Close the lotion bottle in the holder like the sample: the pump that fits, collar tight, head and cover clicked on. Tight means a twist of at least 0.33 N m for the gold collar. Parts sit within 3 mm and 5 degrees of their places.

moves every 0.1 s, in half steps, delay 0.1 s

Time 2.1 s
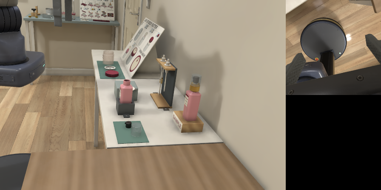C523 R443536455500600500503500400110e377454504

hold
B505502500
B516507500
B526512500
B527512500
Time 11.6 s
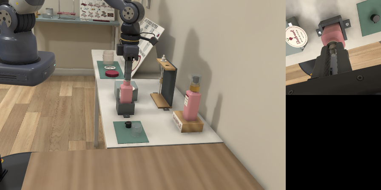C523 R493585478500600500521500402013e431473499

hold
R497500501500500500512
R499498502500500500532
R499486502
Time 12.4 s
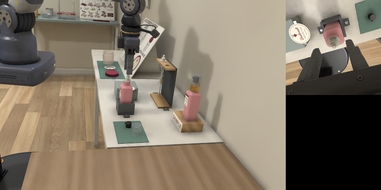C523 R493573479500600500522500402045e425469501

R524404554500496500500
R537432580500496500500
R545462601500496500500
R549494610502496501500
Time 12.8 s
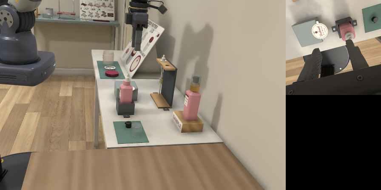C523 R501558495500600499525499403045e424466509

R552514612502494501500
R550530608
R550540608501496498500
R547546605501494498500
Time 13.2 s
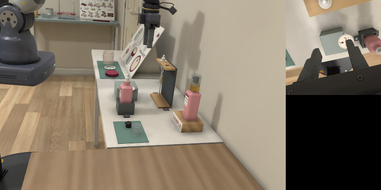C523 R512564520499600500528500404045e434473518

R545552601
R546560599501496498500
R545564596
R543568593
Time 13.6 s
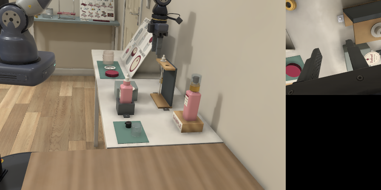C523 R522576541500600499531500405045e445484528

R542572590
R540578586
R537584582
R530582567
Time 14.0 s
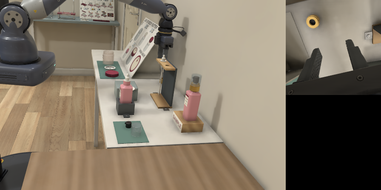C523 R531593561499600499531500405045e455503539

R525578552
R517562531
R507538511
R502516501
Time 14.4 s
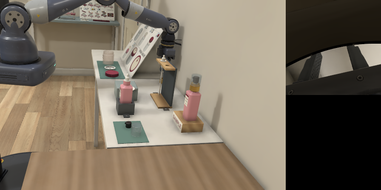C523 R534607569500600500531500405045e460516543

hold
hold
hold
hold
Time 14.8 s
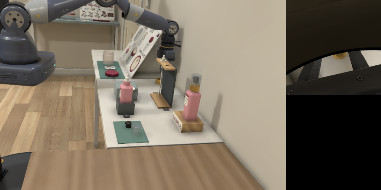C523 R535607569500600500531500405045e460517544

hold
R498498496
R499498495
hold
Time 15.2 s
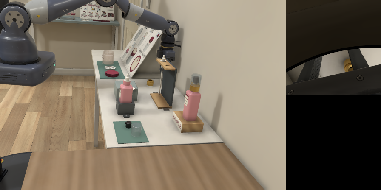C523 R535607568500600500531500405045e460516543

hold
hold
R490498494500480500500
R479498488500456500500
R463498476500430500500
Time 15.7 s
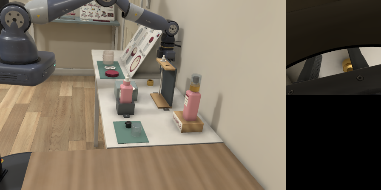C523 R534607568500600500536500407045e460515543

R449496468500412500500
R442496464500404500500
R444498465500404500500
R459498471500422500500
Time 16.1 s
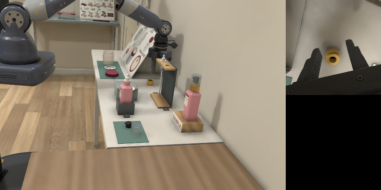C523 R525607562500600500583500444045e455504540

R473498482499442502500
R486498492499468502500
R495498497
hold
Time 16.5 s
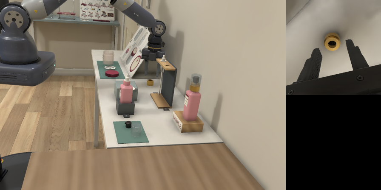C523 R518607558500600500599500486045e453498538

hold
R497506498
R495516497
R495528497
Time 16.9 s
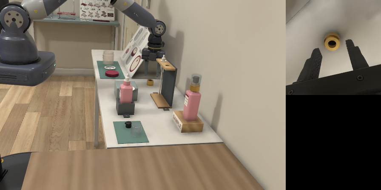C523 R518608558500600500599500485045e453499538

R497534498
R496532500
R497524501
R498516499
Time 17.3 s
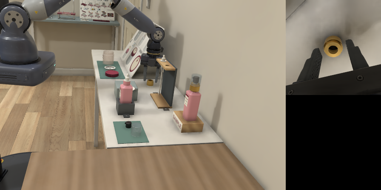C523 R518615558500600500599500485045e455503539

R499510497501500498460
R499504497501500498460
R498500499500500500460
hold
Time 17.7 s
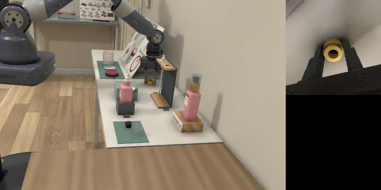C523 R518617558500600500599500485033e456504539

R498496499
R498484499500498500500
R498468496500496500500
R492446479500484500500
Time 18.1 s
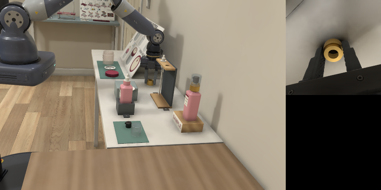C523 R518615558500600500599500486032e455502539

R484428456500470500500
R476418430502454501500
R469422410500442500500
R466428396500436500500
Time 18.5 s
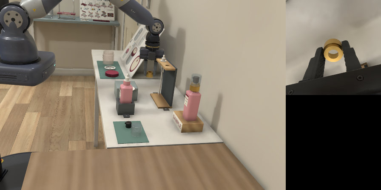C523 R514600547500600500599500513032e447488530

R463434393499434502500
R462440387499434502500
R461446389499436502500
R461450384500446500500
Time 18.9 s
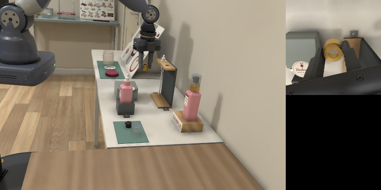C523 R508588527500600500585500553032e440479521

R461454384500458500500
R461460382497476501500
R461466382497490501500
R462474387
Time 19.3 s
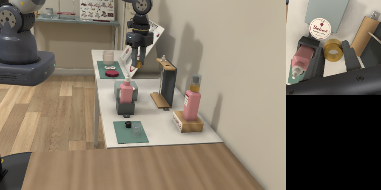C523 R500578502500600500565500576032e431471510

R466482401
R475490427
R484496456
R493498480
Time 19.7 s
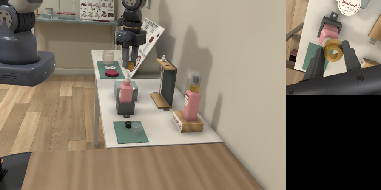C523 R493574480500600500564500577032e426469501

R497498494
hold
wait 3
R499500502
R498500503
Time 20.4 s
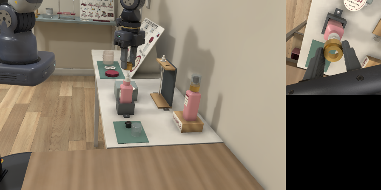C523 R493574478500600500564500577032e425469500

hold
hold
hold
R501512498
R501524498
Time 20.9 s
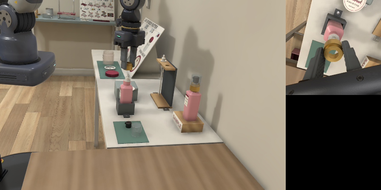C523 R493575478500600500564500577032e426469500

R499538497
R498546499
R500542500
R499530502
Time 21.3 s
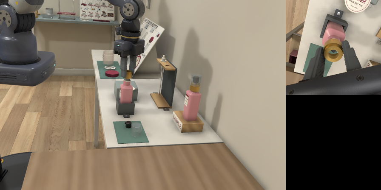C523 R493584478500600500564500577032e430473499

R497518501
R497512501501508498500
R498506499501544498500
R498504499500582500500
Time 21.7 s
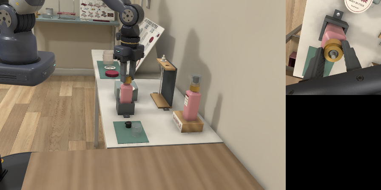C523 R493587478500600500574500568032e431473498

R498504499500602500500
R498504499500606500500
R498504499500606500500
R500504500500606500500
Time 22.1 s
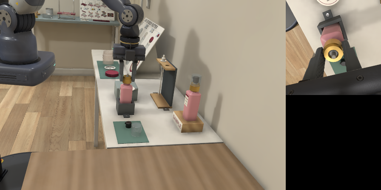C523 R493587478500600500600500508032e431473498

R499504502500608500500
R499504502500608500500
R498504499500608500500
R498504499500608500500
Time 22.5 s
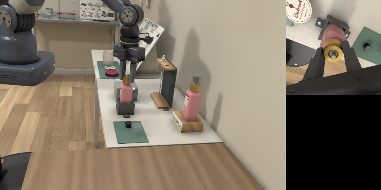C523 R493587478500600500576500435032e431473498

R500504500501608498500
R500504500501608498500
R500504500500606500500
R500504500500608500500
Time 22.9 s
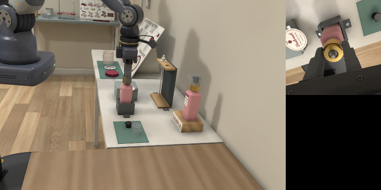C523 R493587478500600500497500400032e431474498

R500504500500608500500
R498504499501606498500
R498504499501606498500
R500504500500608500500
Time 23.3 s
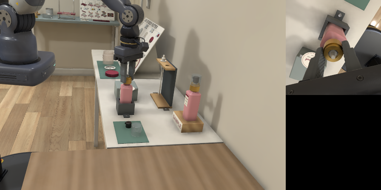C523 R493587478500600500427500432032e431474498

R500504500500608500500
R499504502500608500500
R500504500499608497500
R500504500499598497500
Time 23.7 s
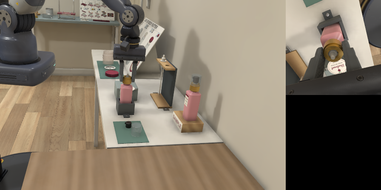C523 R493587478499600500400499494032e432474498

R498504499501564498500
R498504499500524500500
hold
hold
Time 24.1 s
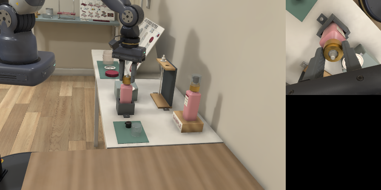C523 R493588478500600500405500532032e432474498

hold
R498500499
hold
hold
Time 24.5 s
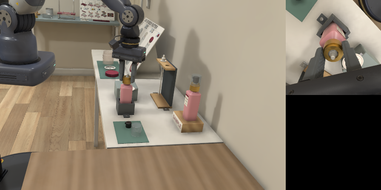C523 R493587478500600500405500532032e432474498

hold
hold
hold
hold
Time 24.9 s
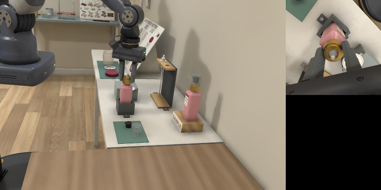C523 R493587478500600500405500532032e432474498

hold
R498502499500500500511
R498502499500492500500
R498502499500456500500
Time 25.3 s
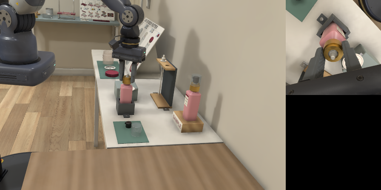C523 R493588478500600500405500531036e432474498

R500500500500418500500
R499498502500398500500
R497498501500396500500
R498498499500394500500
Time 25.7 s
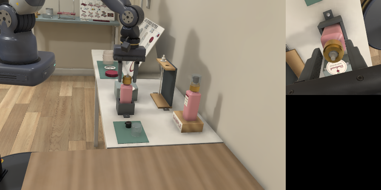C523 R493588478500600500408500462043e432474498

R498498499500394500500
R500498500500394500500
R500498500500394500500
R498498499500394500500
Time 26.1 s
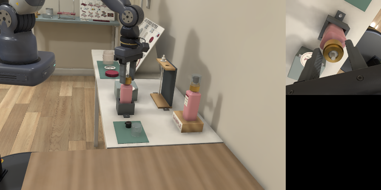C523 R493588478500600500453500412043e432474498

R497498501500394500500
R497498501500394500500
R500498500500394500500
R498500499500394500500
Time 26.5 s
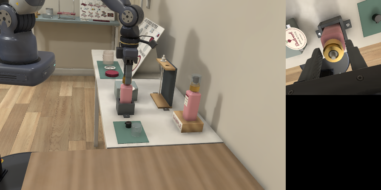C523 R493587478500600500539500408043e431474498

R498500499500394500500
R497500501500394500500
R499498502500396500500
R500498500500396500500
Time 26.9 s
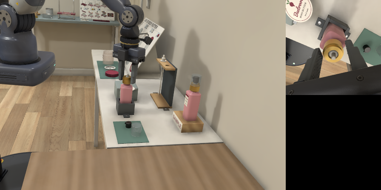C523 R493588478500600500593500463043e431474498

R498498499500396500500
R498500499500394500500
R497500501500392500500
R497498501500394500500
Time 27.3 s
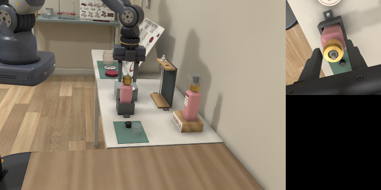C523 R493588478500600500595500530043e432474498

R497498501500400500500
R498498499500438500500
hold
hold
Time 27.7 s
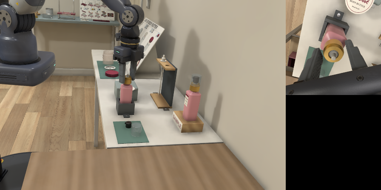C523 R493587478500600500564500577043e432474498

R500500500500500500460
R500500500500500500460
R497500501500500500460
R497498501500502500466
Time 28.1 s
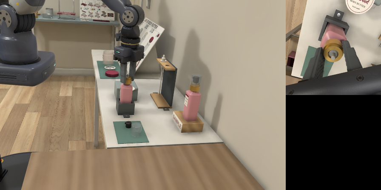C523 R493588478500600500563500577033e432474498

R497498501500508500500
R497500501500544500500
R499500502501584498500
R499500502501600498500
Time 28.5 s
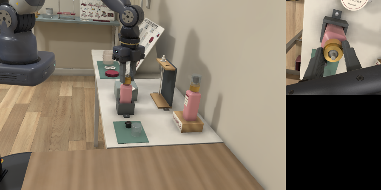C523 R493588478500600500579500561033e432474498

R500500500500604500500
R500500500500606500500
R500500500501608498500
R499500502501606498500
